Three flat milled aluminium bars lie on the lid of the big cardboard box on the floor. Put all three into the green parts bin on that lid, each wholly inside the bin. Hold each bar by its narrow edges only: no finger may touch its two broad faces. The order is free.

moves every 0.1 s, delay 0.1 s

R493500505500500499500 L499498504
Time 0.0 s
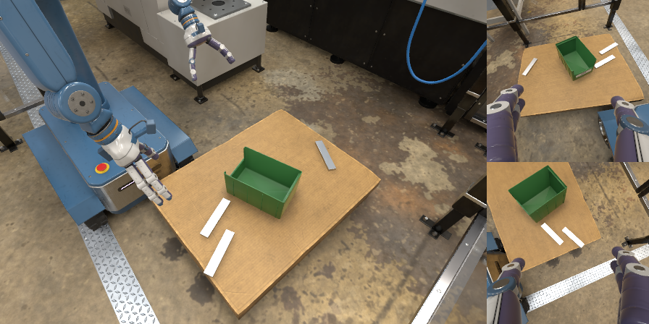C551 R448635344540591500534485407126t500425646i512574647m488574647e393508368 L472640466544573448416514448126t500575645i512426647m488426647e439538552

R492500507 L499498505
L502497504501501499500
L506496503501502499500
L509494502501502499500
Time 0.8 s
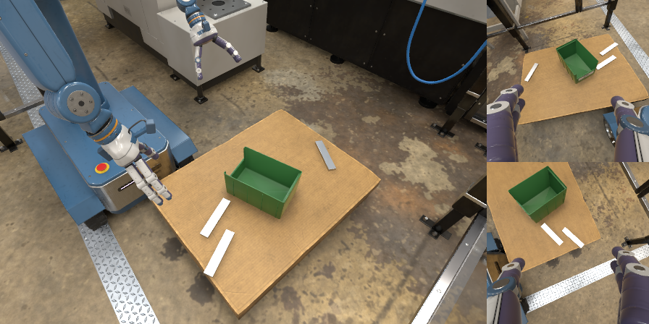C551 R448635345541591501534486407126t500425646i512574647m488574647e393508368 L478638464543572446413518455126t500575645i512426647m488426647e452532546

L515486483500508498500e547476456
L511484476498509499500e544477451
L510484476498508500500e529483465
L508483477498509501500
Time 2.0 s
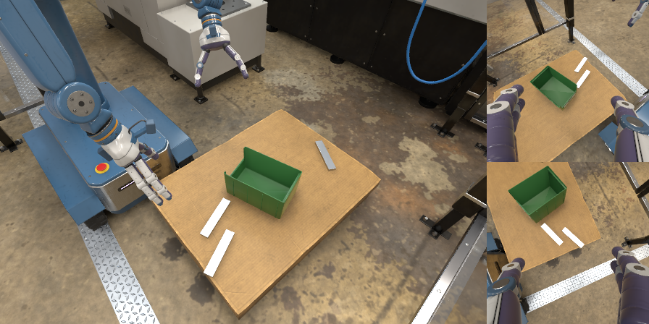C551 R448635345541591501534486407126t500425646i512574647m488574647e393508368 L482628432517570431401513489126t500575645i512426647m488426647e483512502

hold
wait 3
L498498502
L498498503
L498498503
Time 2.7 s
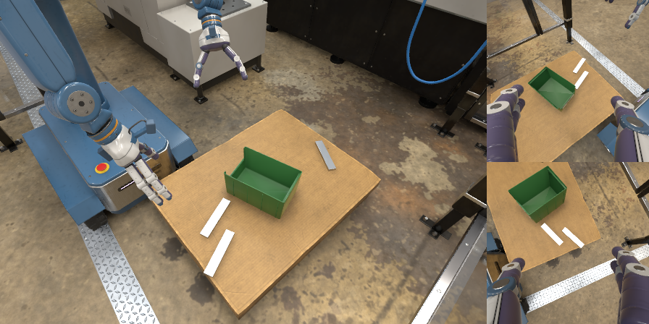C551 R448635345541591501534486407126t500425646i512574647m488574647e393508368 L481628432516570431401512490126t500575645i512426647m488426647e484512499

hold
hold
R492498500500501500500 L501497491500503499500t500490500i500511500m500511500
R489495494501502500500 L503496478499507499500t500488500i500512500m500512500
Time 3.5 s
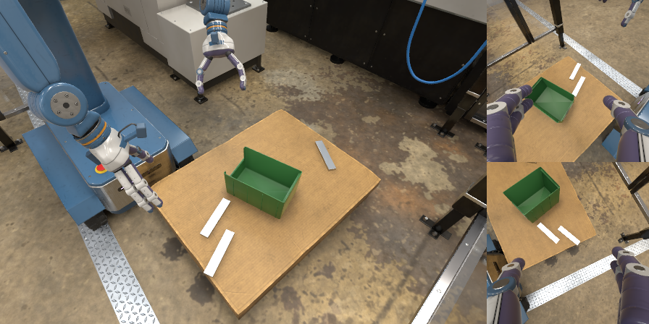C551 R445630337542591499528486405126t500425646i512574647m488574647e390504363 L483627417507569428401513504105t500562646i512440647m488440647e485507477

R474472469503510495500 L503497451499512499500t500494500i500512500m500512500
R473469469503511494500 L503497451499512499500t500493500i500512500m500512500
R473468471504511493500 L502497452499511499500t500492500i500512500m500512500
R473467473505512492500 L501497451499510499500t500492500i500512500m500512500
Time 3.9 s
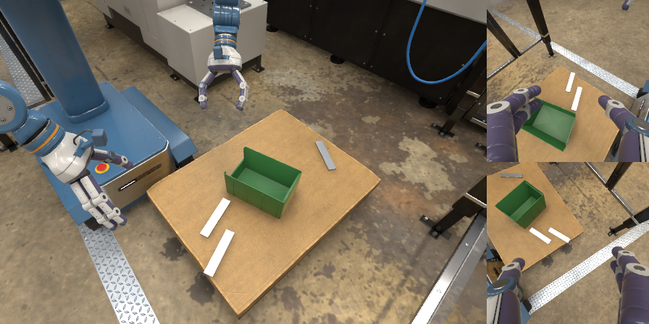C551 R436618323548588497513489401126t500425646i512574647m488574647e379494353 L485626396494568427403514521083t500554646i512454647m488454647e480505453

R474467478506511491500 L500497451500509499500t500491500i500511500m500511500
R475467482506511491500 L499497451501509499500t500491500i500505500m500505500
R478469486506510491500 L498497452501509499500t500491500i500505500m500505500
R481470489506509490500 L496497452501509498500t500489500
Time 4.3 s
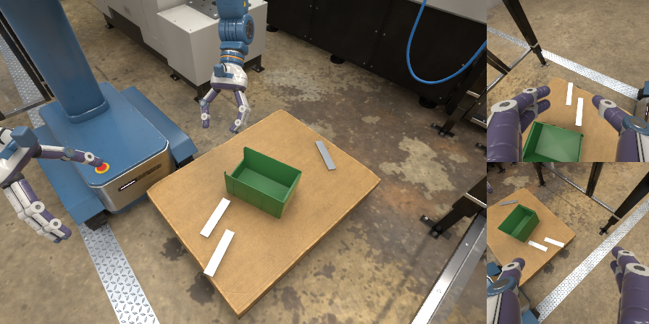C551 R426603311558581494495497400126t500425646i512574647m488574647e362483344 L485625374483569430408514536061t500544646i512466647m488466647e471507436

R483472492506508490500 L494496451501508498500t500498499i500504499m500504499
R485475495506507490500 L493495452501508498500t500488498i500511498m500511498
R487479497505505491500 L493495452501507497500t500497500i500502500m500502500
R490482499504504493500 L492495455502506496500t500487498i500508499m500508499
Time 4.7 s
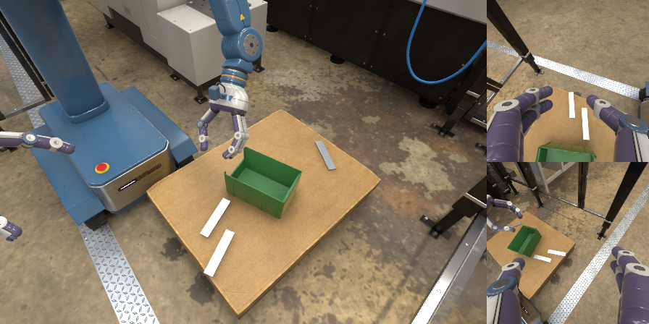C551 R420590307569572494483508402126t500425646i512574647m488574647e346477340 L483624353475571434414515548048t500536645i512471646m488471646e463513425

R493488500503503495500 L491495463502505496500t500501501i500495501m500495501
R495493500501502497500 L491495472501504497500
L494496487
R497500501 L496497498499500499500t500502500
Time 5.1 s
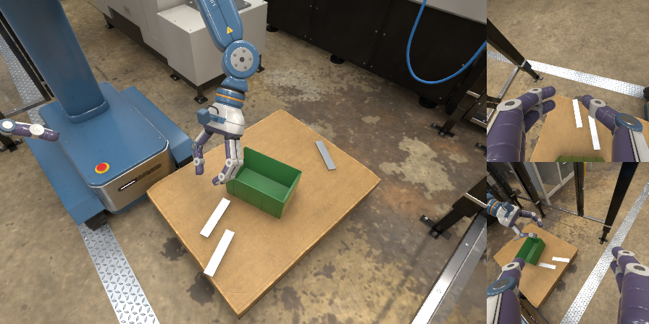C551 R418584307574566493480513403126t500425646i512574647m488574647e338475338 L481622335473575439419517556041t500530645i512472646m488472646e456522419

hold
hold
hold
hold
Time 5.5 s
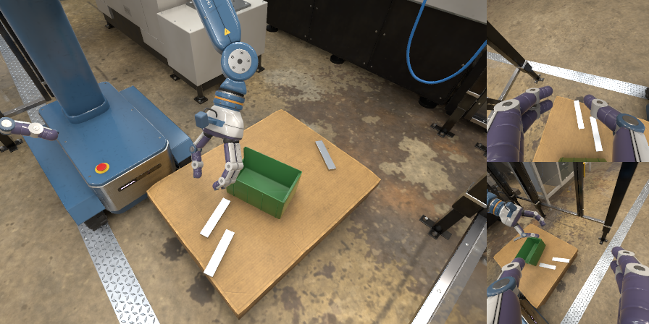C551 R418584307574566493480513403126t500425646i512574647m488574647e338475338 L481622334474575439419518556046t500532645i512469647m488469647e455523418

R496501500
R495501500
hold
hold
hold
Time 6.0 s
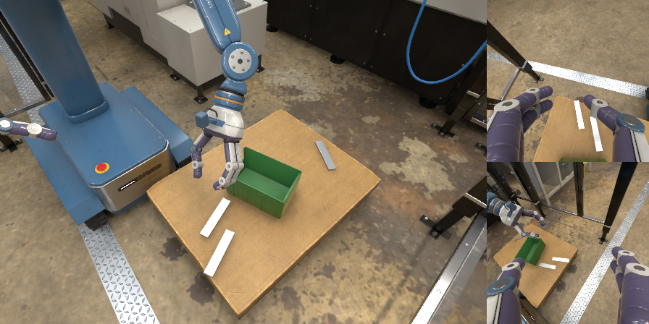C551 R417584307574566493480513403126t500425646i512574647m488574647e337475338 L481622334474575439419518556046t500532645i512469647m488469647e455523418

R497502500 L495499503
R497504500 L495501503
R497507501e519514501 L495504503e501529504
R498511501e518518501 L496508503e501533504
R498514500e518521501 L496511503e501536504
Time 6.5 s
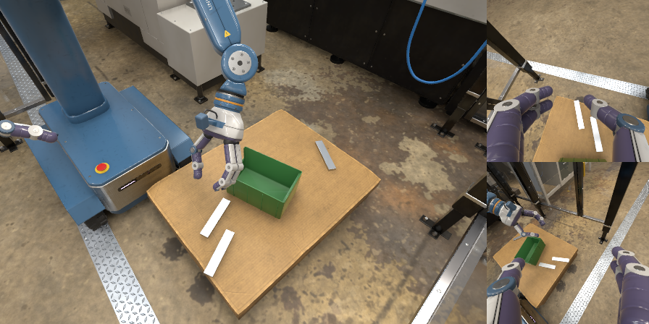C551 R417585307574566493480513403126t500425646i512574647m488574647e337477338 L481623334474575439419518556046t500532645i512469647m488469647e455524418

R498516500e519523501 L496513503e501539504
R497520501e519526500 L495517503e501543504
R497523501e519529500 L495521503e501547504
R497526500e520532499 L496524502e500550504
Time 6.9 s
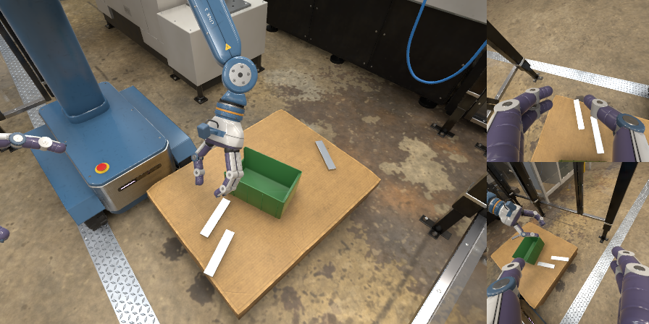C551 R417592307574566493480513403126t500425646i512574647m488574647e337484338 L481630334474574439419518556046t500532645i512469647m488469647e455531419

R498527500e520532499 L496525502e500551505
R498525501e520531500 L496523503e500548504
R498523501e518530500 L496521504e501545504
R497524501e518531500 L496521504e500546504
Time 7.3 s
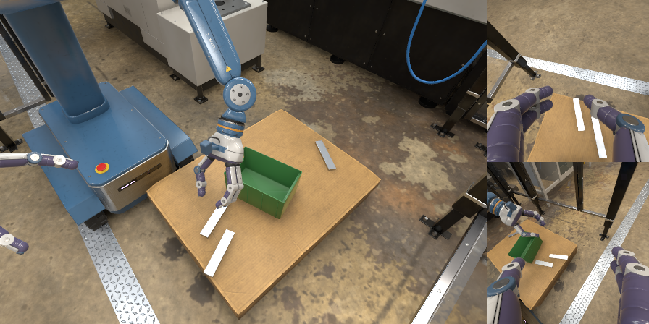C551 R417603307574566493480513403126t500425646i512574647m488574647e338494338 L481641334474574439419518556046t500532645i512469647m488469647e455543419

R497524500e517530500 L496520503e500545504
R498523500e517529500 L496520503e500544504
R498522501e517529501 L496520503e500543504
R498522501e516529500 L496520503e500543504
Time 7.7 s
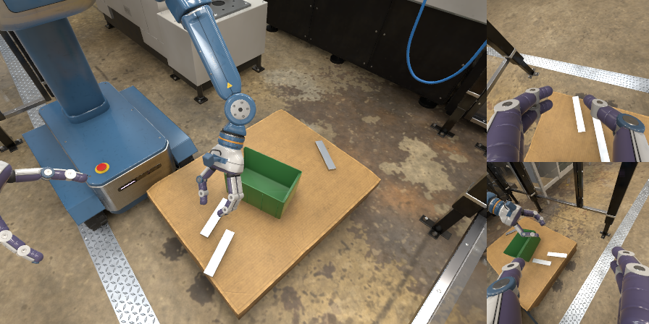C551 R417613307574566493480513403126t500425646i512574647m488574647e339504338 L481651334474574439419518556046t500532645i512469647m488469647e455553419

R497523500e516530500 L496520503e500544504
R498524500e517530500 L496521503e500545504
R498522501e516529500 L496520503e500543504
R498522501e516529500 L496520503e500543503
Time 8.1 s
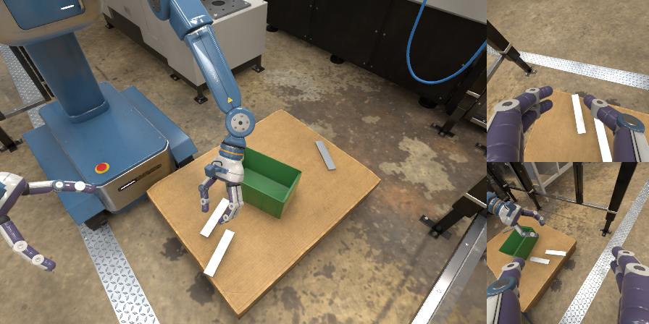C551 R417623307574566493479513403126t500425646i512574647m488574647e339514338 L481661334474574439419518556046t500532645i512469647m488469647e455563419

R497524500e516530500 L496521503e500545504
R498523500e516529500 L496521502e500543504
R498523501e516529500 L496520502e500543503
R498523501e516529500 L496520503e500543504
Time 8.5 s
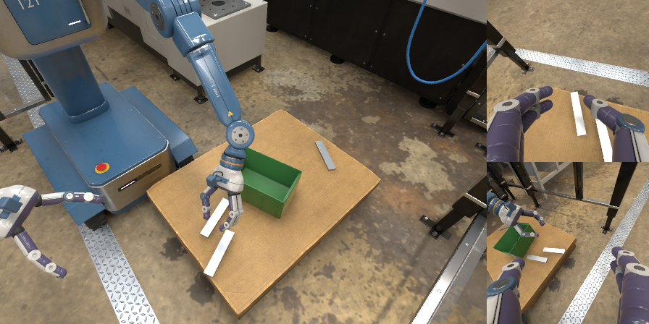C551 R417633307574566493479513403126t500425646i512574647m488574647e339524338 L481671334474574439419518556046t500532645i512469647m488469647e455573419

R498522500e515528500 L496519503e500541504
R498522500e515529500 L497520503e500542504
R498521501e514528500 L497519503e500541503
R498521501e514527500 L497519503e500541503
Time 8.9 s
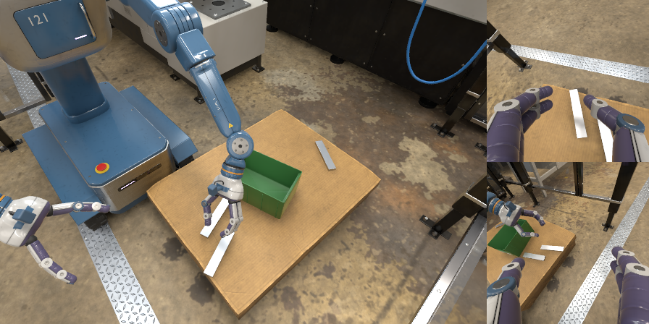C551 R417642307574566493479513403126t500425646i512574647m488574647e339533338 L481680334474574439419518556046t500532645i512469647m488469647e455583419

R498522500e515529500 L496520502e500542503
R499523500e515529500 L496521502e500541503
R499524501e515530500 L496522503e500543503
R498524501e514530500 L497521503e500543503
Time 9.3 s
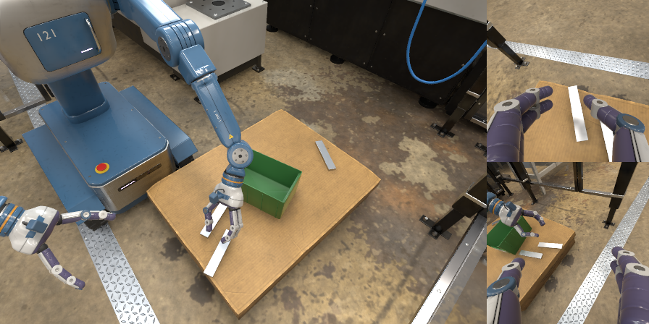C551 R417652307574566493479513403126t500425646i512574647m488574647e339543338 L481690334474574439419518556046t500532645i512469647m488469647e455592419

R498524501e513530499 L497521503e500543503
R498524500e514530499 L497522502e500543503
R499522500e513528500 L497520502e500541503
R499522501e513528500 L497521503e500540503
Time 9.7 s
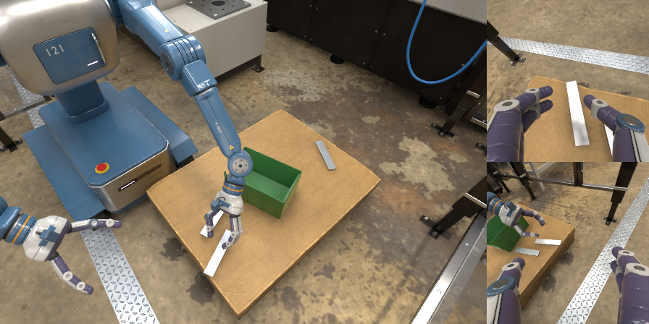C551 R417662307574566493479513403126t500425646i512574647m488574647e340553338 L481700334474574439419518556046t500532645i512469647m488469647e455603419

R498523501e513529500 L497521503e500541503
R498522500e512528500 L497520503e500539503
R498521500e511528500 L497519503e500538502
R499518500e510525501 L497516502e500534502
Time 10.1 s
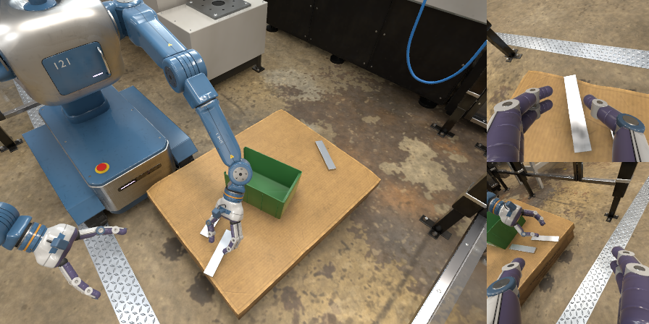C551 R417671307574567493479513403126t500425646i512574647m488574647e340562338 L481709334474574439419518556046t500532645i512469647m488469647e455612419

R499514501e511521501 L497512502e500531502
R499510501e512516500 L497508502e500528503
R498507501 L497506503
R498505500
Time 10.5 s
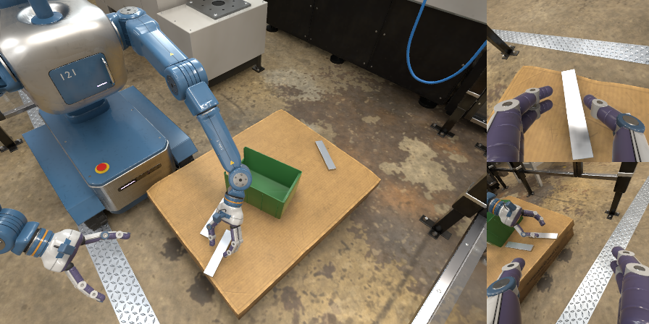C551 R417677307574566493479513403126t500425646i512574647m488574647e339569339 L481715334474574438419518556046t500532645i512469647m488469647e456618419

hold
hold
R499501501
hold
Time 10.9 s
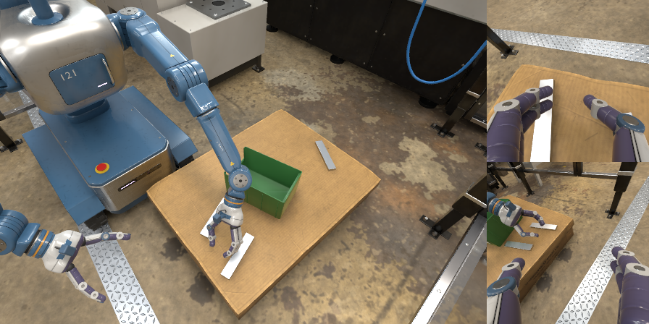C551 R417678307574566493479513403126t500425646i512574647m488574647e339570338 L481716334474574439419518556046t500532645i512469647m488469647e456619419

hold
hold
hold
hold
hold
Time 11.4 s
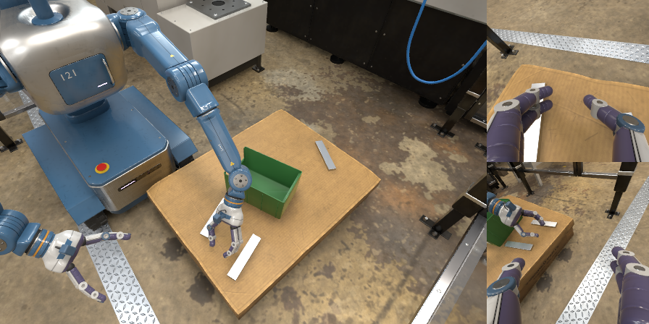C551 R417678307574567493479513403126t500425646i512574647m488574647e339570338 L481716334474574439419518556046t500532645i512469647m488469647e456619419

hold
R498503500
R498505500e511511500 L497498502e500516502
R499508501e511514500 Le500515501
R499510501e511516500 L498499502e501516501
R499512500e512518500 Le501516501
